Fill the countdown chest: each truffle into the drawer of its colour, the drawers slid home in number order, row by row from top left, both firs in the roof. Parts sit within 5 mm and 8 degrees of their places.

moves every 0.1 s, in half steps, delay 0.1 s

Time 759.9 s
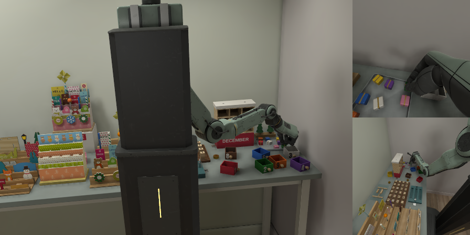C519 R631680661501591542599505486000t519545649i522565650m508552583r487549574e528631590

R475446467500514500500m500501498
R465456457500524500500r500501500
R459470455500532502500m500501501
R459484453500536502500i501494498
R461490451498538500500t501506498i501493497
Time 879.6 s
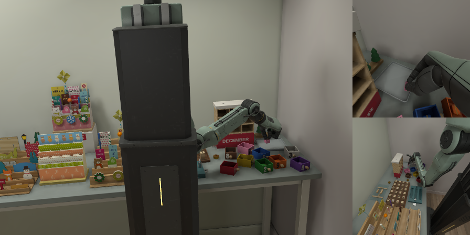C519 R607672661497591541600499509000t520546649i522566650m508553583r487549574e506644591

R446484497500462502500t500506498r500501498
R446486497500462500500i501494498m500500497r500501497
R446488497500462500500
R446490499500464502500m500501497r500501498
R450494499500468502500
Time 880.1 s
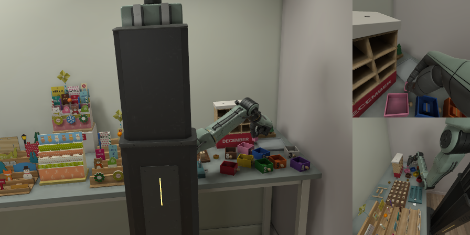C519 R591668660483591538590499543000t519545649i522566650m508553580r487550570e502646587

R456502497500472502500
R466514499500478502500
R478524501500486502500
R490518500t501505499i501496499m500500501
Rt500504499m500499502r500499501
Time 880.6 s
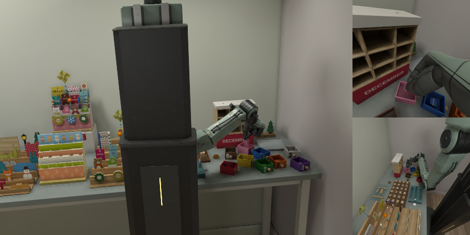C519 R581671660475591533580500560000t519545649i522566650m508554578r487551570e500647585

Rm500499503r500499502
Ri500496499
R500504500m500500502r500499502
R498526500
R498548498
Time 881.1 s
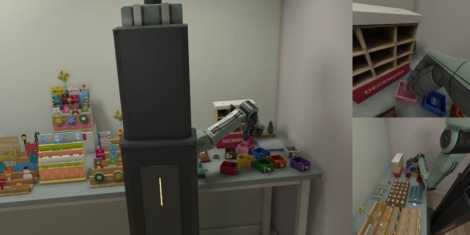C519 R582672660475591533580500560000t519546649i522566650m508553581r487550572e499647585

R498550498
R500536500
R500518500
hold
R500500500
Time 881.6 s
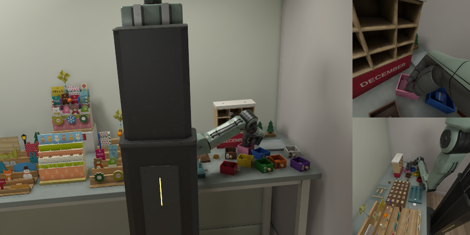C519 R581682659475591533580500560000t519546649i522566650m508553582r487549573e497647584

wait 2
Rt500502499i500498499m500500502r500500502
Rt500498500i500502500m500499505r500499505
Rt500496500i499504500m500500507r500499506
Ri499505500m500500506r500499505
hold
Ri500502500
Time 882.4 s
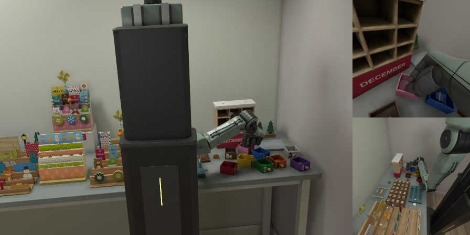C519 R581682659475591533580500560000t519543649i522569650m508553589r487548579e497647584

hold
R500498500t500498500i500503500
R500488500i499503501
R500478500t500497500
R498474496t500499500i500500501
R494474488500498500500
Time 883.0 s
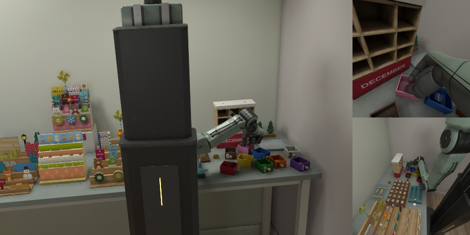C519 R581679659475591534580500560002t519541648i521572651m508553590r487548580e497647584

R485478466500496498500t500501500i500499499
R475486447498492498500
R473494443498488498500
R477496451496486498500
R485500470496490500500
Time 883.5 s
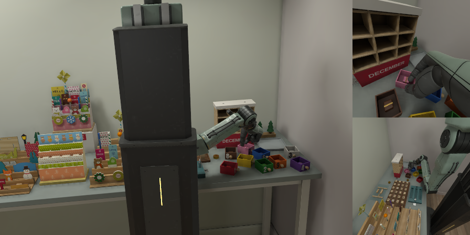C519 R577674649475592531577499564001t519542648i521571650m508553590r487548580e493648581

hold
hold
hold
R491498478500492498500t500497500i499503500
R479498454498484496500t500494500i499506500
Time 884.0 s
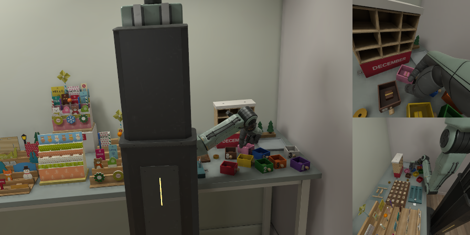C519 R575674645474592529574500567001t519542648i521571650m508553590r487548580e492648580

R468498435496480496500t500491500i499509500
R464500423494476494500t500489500i498511500
R462500419494474494500t500488500i499511500
R462500419494474494500t500488500i499512500
R462500421494476494500t500488500i499511500
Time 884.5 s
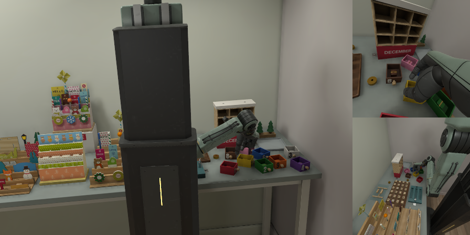C519 R566674627474594521559499580019t519529649i520583650m508553590r487548580e486649577

R464500425494478496500t501489500i500511500
R470500435496484498500t500492500
R475500449498490500500
R485500472
R496500492
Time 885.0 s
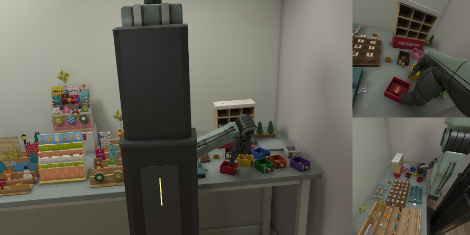C519 R557674608476596514545498589041t519515649i520597650m508553590r487548580e481649576

R500500500498498500500
hold
hold
R500520498
R500540496498502500500
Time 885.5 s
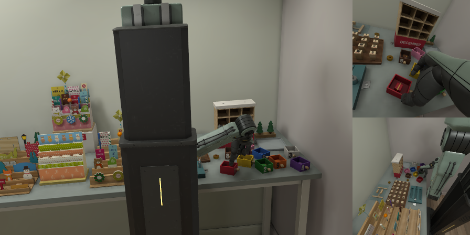C519 R557674607476596513544499590041t519514649i520597650m508553590r487548580e481649576

R500540498
R500530500
R500518500500500500500
hold
hold
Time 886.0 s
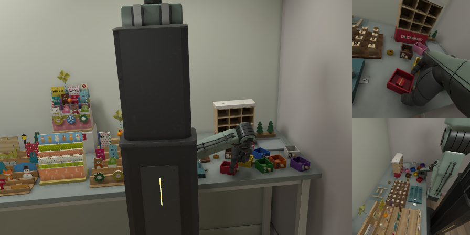C519 R557683606475596512545500589041t519514649i520597650m508553590r487548580e479649576

hold
R498500500t500505500i499497500
Rt500506500i499495500
Rt500506500i500495500
Rt500504500i500495500
Rt500499500i500499500
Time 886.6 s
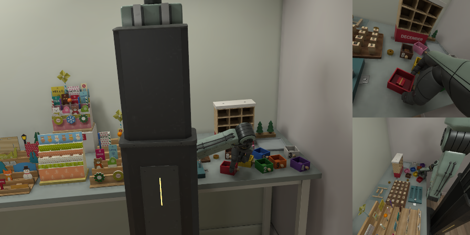C519 R557683606475596512545500589034t519520649i519593650m508553590r487548580e478649576

Rt501503500i501495500m500500499r500500499
Rt501509499i501491499m500499496r500500497
Rt501513498i502488498r500500496
Rm500500496
Rt501514498i502487498m500500496r500500496
R500490502500500502500m500500496
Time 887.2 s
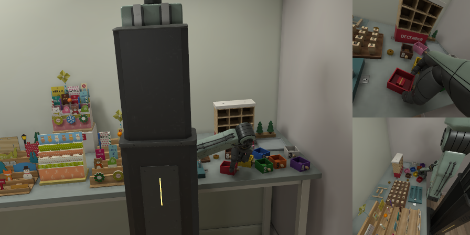C519 R557683606475596512545500589032t520521648i520591650m508552585r487548576e478649576

R502472504502500506500m500500496r500500497
R502454516502504506500m500500496r500501497
R501442536502512504500
R499442548500520500500m500500496r500501497
R497450548500528500500
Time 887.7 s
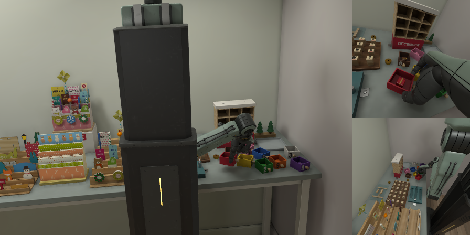C519 R557672612473595515550501586032t520521648i520591650m508552579r487549571e481649576

R497458546502534500500m500501497r500501498
R497460544502534500500
R497462546502534500500
R497462548502534500500i501487498m500501500r500502499
R497462548500534500500
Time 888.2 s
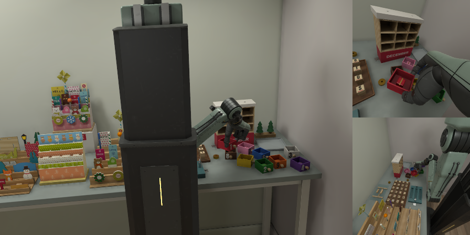C519 R557660626479595522575501566032t520521648i520591650m508553576r487550569e476649576

R497462548500536500500
R497462548502536500500
R497462548502534500500
R497462548502534500500
R497462550502534498500
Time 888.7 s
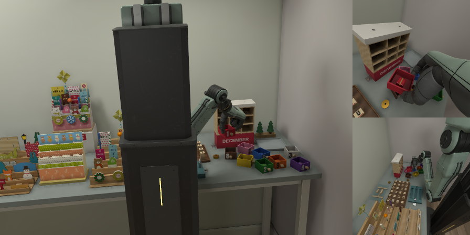C519 R556649639488595528593501537032t520521648i520591650m508554576r487552568e477649575

R497464550500532500500
R497464550500530500500
R497466550500524500500
R497472552500514502500
R497482540500506502500
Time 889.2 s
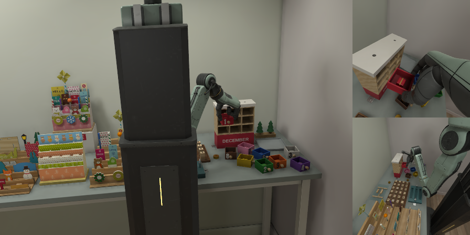C519 R556640653496595531599500511032t520521648i520591650m508554576r487552568e486649584

R498492518
hold
hold
hold
R500500502
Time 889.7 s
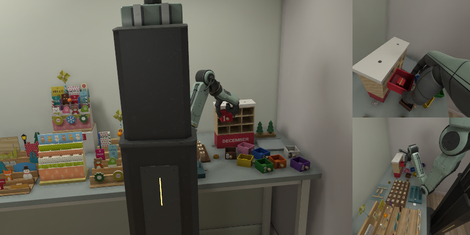C519 R556638657496595531600501509032t520521648i520591650m508554576r487552568e490648589

R498500504
R498500510
R498500514
R498500516
R498500516
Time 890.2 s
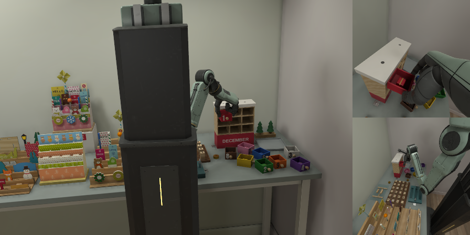C519 R555638660496595531600501509032t520521648i520591650m508554576r487552568e490648590

R498500510
hold
R500500500
hold
R500500502
R498498512
R497498524
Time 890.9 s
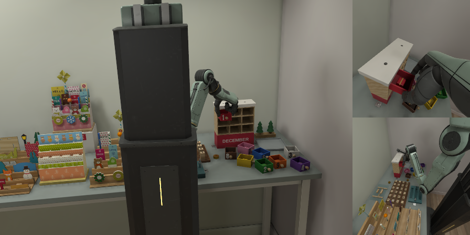C519 R555638662496595531600501509032t520521648i520591650m508554576r487552568e491647591

R497500530498502500500
R497500532
R499500528
R499500524
R498498514
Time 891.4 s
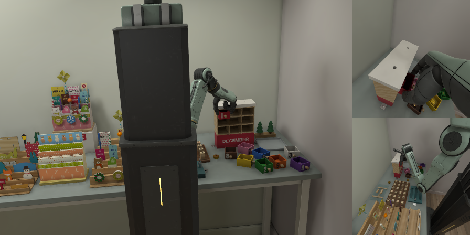C519 R554638669496595530600501508032t520521648i520591650m508554576r487552568e493646596

hold
hold
hold
Rt501507499i501494499
Rt501500500i500499500
R500500500t500499500i500501500
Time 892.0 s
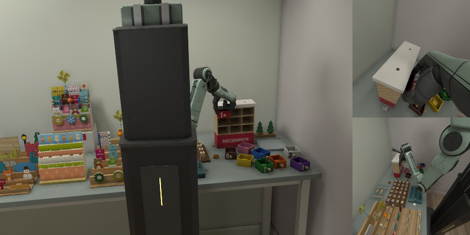C519 R554638671497595530600501508033t520521648i520591650m508554576r487552568e493646597

hold
Rt500499500i500501500
Rt500499500i500501500
Rt500495500i500505500m500500501r500500501
Rt500495500i500506500m500499506r500498505
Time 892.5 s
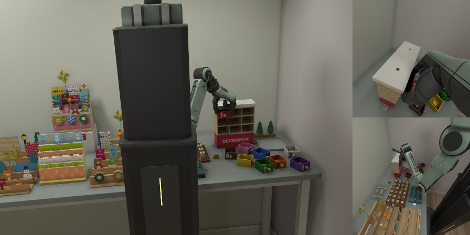C519 R554638671497595530600501508036t520518649i519593650m508554576r487552568e493646597

Ri500504500m500500507r500497508
Ri500502500m500500507r500497508
Rm500500507r500499506
Rm500499506r500500504
R502500488
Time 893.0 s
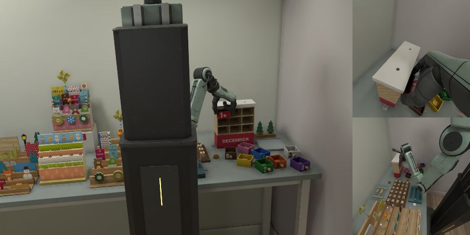C519 R554638671496595530600501508043t520513649i519599650m508553586r487549577e493646597

R503500468r500500502
R499502456m500500501
R491504454
R477508463
R463512477
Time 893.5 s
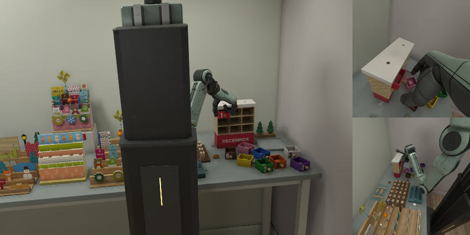C519 R553639662497595530600501508043t520513649i519599650m508552589r487549580e490647591

R460512491
R466510501
R478506507
R490502512500500500500
R498500516
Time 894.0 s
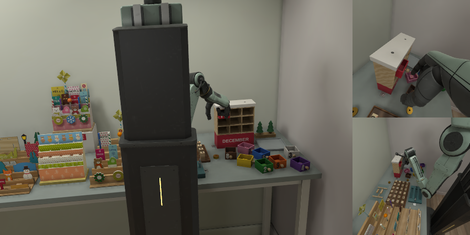C519 R545641660497595530600501508043t520513649i519599650m508553589r487549580e484649585

R498500518
R498500518
R498498518
R498498518
R498500516
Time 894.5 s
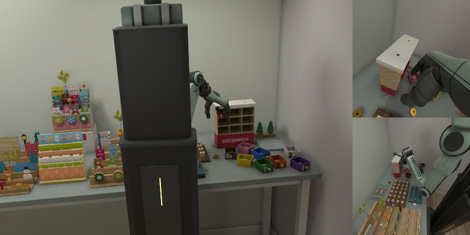C519 R544641665497595530600501508043t520513649i519599650m508553589r487549580e486648588

R498500510
hold
hold
hold
R502500494t500497500i500503500
R502500488t500496500i500504500
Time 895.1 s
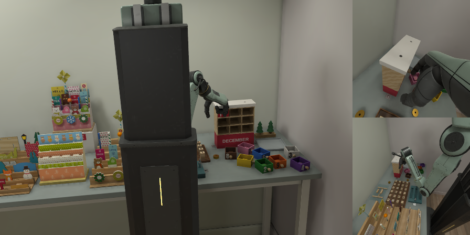C519 R544641667497595530600501508043t520513649i519599650m508553589r487549580e486648590

R503500478
R507502468500498500500
R521512457498492500500
R535522453496486498500
R539522459492478498500
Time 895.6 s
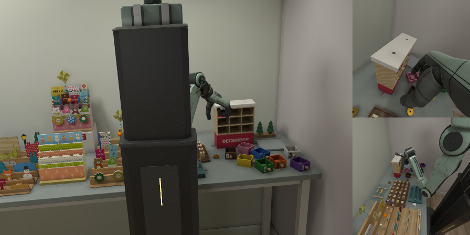C519 R546642660496596529599501511049t520510649i519602650m508553589r487549580e485649585

R535520467490472498500
R531518473490468496500
R529518475490466494500
R527518475490466494500
R527516475490466494500
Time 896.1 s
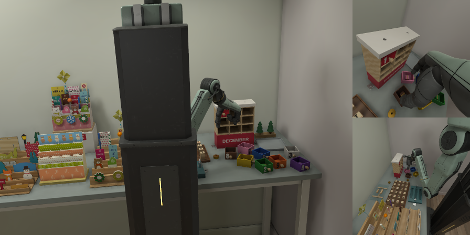C519 R556648650492598519593501538049t520510649i519603650m508553589r487549580e485649581

R527516475490466494500
R527518475492468494500
R527518473492468492500
R527518473492466492500
R527518475492466492500
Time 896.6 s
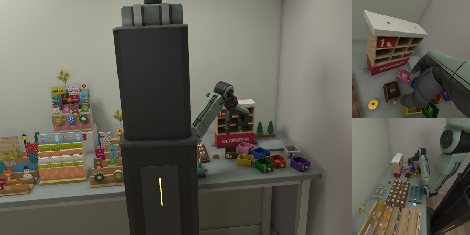C519 R563653643493599508575500566049t520510649i519603650m508553589r487549580e488649581

R527518475492468492500
R525518475494468490500
R525516475494466490500
R525516473494466490500
R525518473496466490500
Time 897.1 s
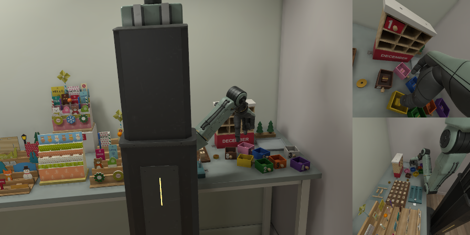C519 R571658635500600500550500587049t520510649i519603650m508553589r487549580e493648581

R525518473496466490500
R527518473496468490500
R525518473498468490500
R525518473498466488500
R527518473498466488500
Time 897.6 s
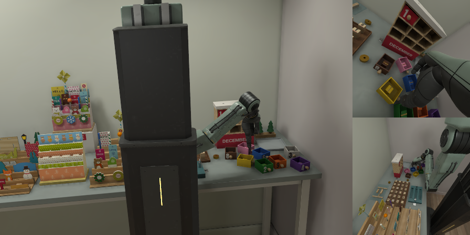C519 R579663628510599498519500598049t520510649i519603650m508553589r487549580e499647581

R525518471498466490500
R525518471500466490500
R527518473502468488500
R527520469502468490500
R529520467502470490500
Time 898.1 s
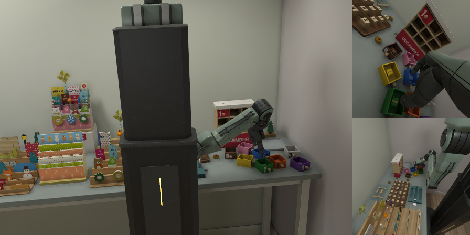C519 R587668620521598503486500599049t520510649i519603650m508553589r487549580e506646579

R535522465500476492500
R535522465500484496500
R521514477500492498500
hold
hold
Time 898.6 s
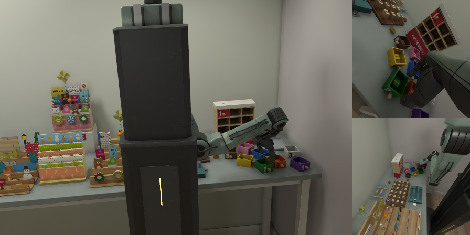C519 R595674612526596510467499594049t520510649i519603650m508553589r487549580e513643577

hold
R500520502
R500540502
R498540502
R498530502
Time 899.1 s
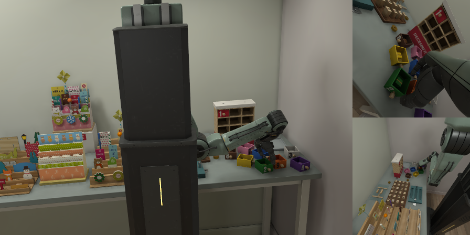C519 R595678612526596509467500594049t520510649i519603650m508553589r487549580e512644577

R498518500
hold
hold
hold
Rt500505500i500496500
Rt500506500i500494500
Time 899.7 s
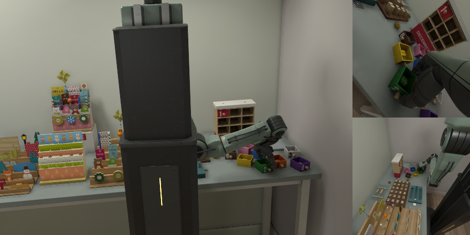C519 R595683612526596509467500594049t520510649i519602650m508553589r487549580e511644577

Rt500506500
Rt500505500i500495500
Rt500501500i500498500
Rt500506500i501493500m500500498r500500498
Rt500511499i501488499m500500496r500500496
Rt501513499i502487499
Rt501514499i501487499m500500496r500500496
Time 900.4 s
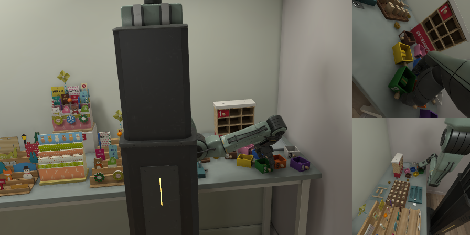C519 R595683612526596509467500594040t519515649i519596650m508553587r487549577e511644577

Rt501514499i501487499m500500496r500500497
R500490500m500500496r500500497
R502474500500500502500m500500496r500500497
R500466496498502504500
R498466490498506502500m500500496r500501497
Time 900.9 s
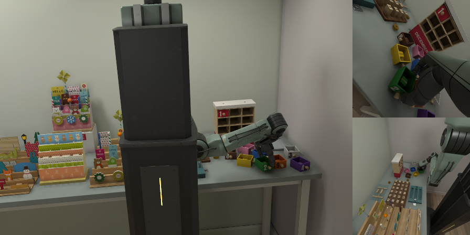C519 R595679612525596509467500595040t519516649i519596650m508553581r487549572e512644577

R496472482500514500500
R493480476500522500500m500501497r500501497
R495492474500526500500
R495508478500524500500m500501498r500501498
R498522486500518500500
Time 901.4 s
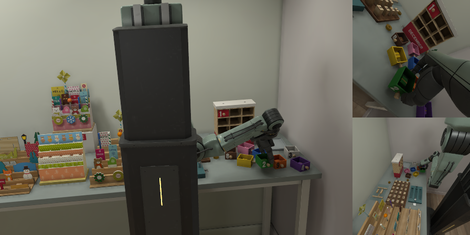C519 R594674606526597504485500599040t519516649i519596650m508554577r487550568e508645576

R498534492500510500500
R498530496
R498514500
hold
R500500500
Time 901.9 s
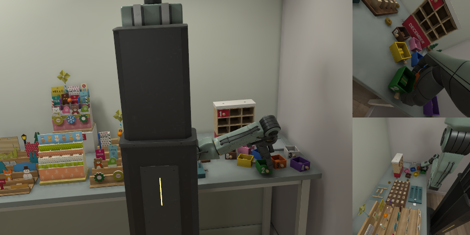C519 R593680605526597502491500600040t520516649i519596650m508554575r487551568e504646575

hold
R500502500
R500508500
R498510500
R498510500500502502500
R500508500
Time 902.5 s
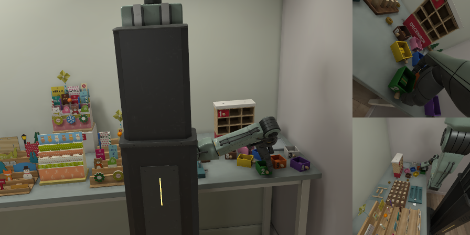C519 R593682605526597502491500600040t520516649i519596650m508554575r487551568e503646575

hold
hold
Rt500510499i501490499r500501500
Rt500503500i500497500
Rt500499500i500501500r500499500
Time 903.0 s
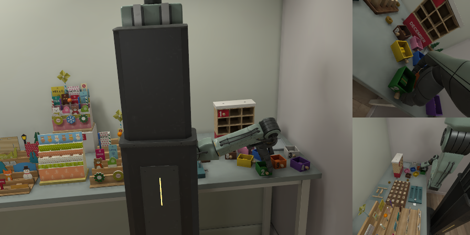C519 R593683605525597502492500600041t519515649i519596650m508554575r487551568e503646575

Rr500499500
Rt500499500i500501500
Rt500499500
Rt500497500i500503500
Rt500494500i500507500m500499504r500499503
Rt500495500i500506500m500499507r500499506
Rt500497500i500503500m500500507r500497508
R500498500m500500507r500499507
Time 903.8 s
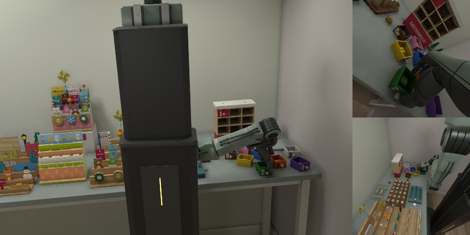C519 R593683605525597502492500600050t519509649i519604650m508553579r487550570e503646575

R500488500m500500507r500500506
R500476500m500499506
R498470500r500500502
R498470498
R498478496
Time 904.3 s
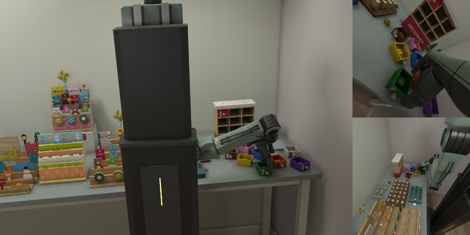C519 R593678605525597502492500600051t519508649i519604650m508552589r487549579e504646575

R498486494500504502500
R498494494500514504500
R500496496500522508500
R500498498500528510500
R500498498500532510500
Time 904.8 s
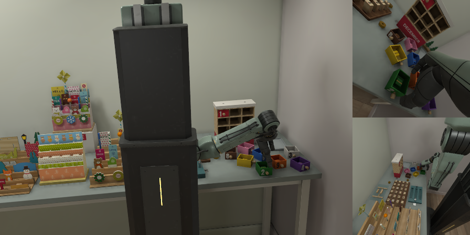C519 R593674603522598500502500600051t519508649i519604650m508552589r487548579e504646575

R500498498502534512500
R502498498502534512500
R500500496502534510500
R500498496504532510500
R500498496504532510500
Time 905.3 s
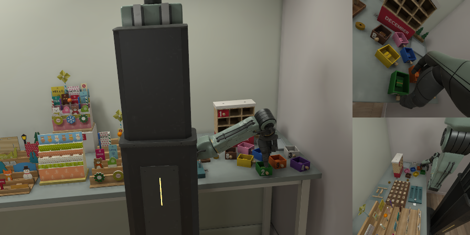C519 R592674602510599496534500594051t519508649i519604650m508552589r487548579e501647576

R500500496504534510500
R500500496506534508500
R500498496506532508500
R500498494506532508500
R500500494508534508500
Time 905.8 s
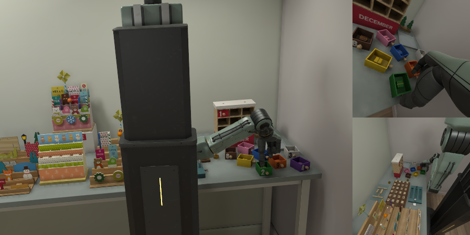C519 R592674601500600500562500579051t519508649i519604650m508552589r487548579e497647576

R500500494508534508500
R498500496508532508500
R498500494508532506500
R498500494510534506500
R498500494510534506500
